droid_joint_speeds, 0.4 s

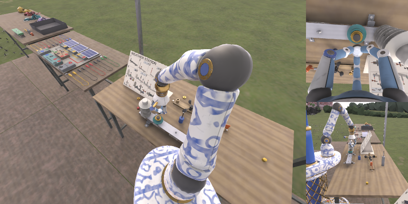R joints 34 19 36 122 -15 44 -1, 431 -20 146, 0 0 -100, 98 20 0, 21, tips 0 -17 145, 17 9 145, -17 9 145. Torso joints 586. Base. Head -14 50. Camera 14 133 756, 62 -16 -77, -25 -97 0

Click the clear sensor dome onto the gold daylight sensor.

[-0.01, 0.04, 0.09, 0.17, -0.12, -0.17, -0.35, 0.96, 0.000, 0.000, 0.000, 0.000, 0.000, 0.000, 0.000, 0.000, 0.000, 0.000, 0.000, 0.000, 0.000, 0.00, 0.00]
